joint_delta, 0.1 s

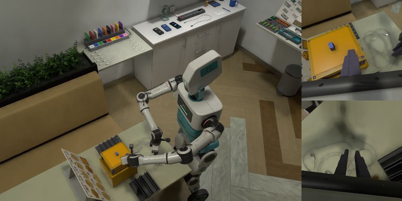R joints 77 6 -102 95 -105 79 123, 362 36 69, 0 0 -100, 53 85 0, 20. L joints 101 25 -122 59 -22 61 -83, 590 65 242, -3 -67 -74, -100 5 0, 0. Torso joints 394. Base. Camera 886 1101 1906, -28 -63 -72, -92 39 2

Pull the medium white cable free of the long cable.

R492501491488493488472496 L498498499498499499500501 B500500500
